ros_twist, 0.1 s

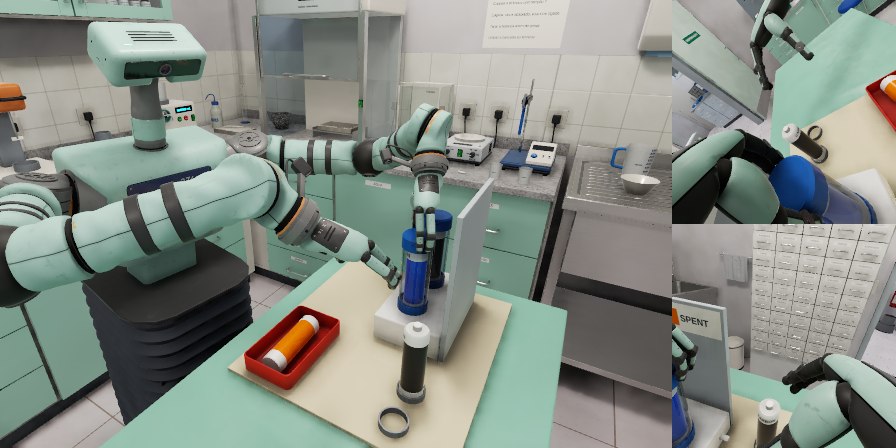R 608 26 238, -4 60 -80, 100 6 0, 79, tips 12 -7 104, 17 85 105, 3 85 105. L 595 203 211, 0 0 -100, -60 80 0, 50, tips 16 -8 105, 16 -71 105, 2 -69 105. Base. Camera 902 -377 536, -60 68 -42, 75 66 0

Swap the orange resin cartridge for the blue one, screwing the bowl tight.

right_twist: {linear: {x: 0.000, y: 0.000, z: 0.000}, angular: {x: 0.00, y: 0.00, z: 0.00}}
right_gripper: {position: 0.079}
right_thumb: {thumb_x: 0.000, thumb_y: 0.000, thumb_z: 0.000}
right_index: {index_x: 0.000, index_y: 0.000, index_z: 0.000}
right_middle: {middle_x: 0.000, middle_y: 0.000, middle_z: 0.000}
left_twist: {linear: {x: 0.000, y: 0.000, z: 0.000}, angular: {x: 0.00, y: 0.00, z: 0.03}}
left_gripper: {position: 0.050}
left_thumb: {thumb_x: 0.021, thumb_y: 0.049, thumb_z: 0.001}
left_index: {index_x: -0.005, index_y: -0.036, index_z: 0.000}
left_middle: {middle_x: -0.005, middle_y: -0.021, middle_z: 0.000}
cmd_vel: {linear: {x: 0.000, y: 0.000}, angular: {z: 0.00}}
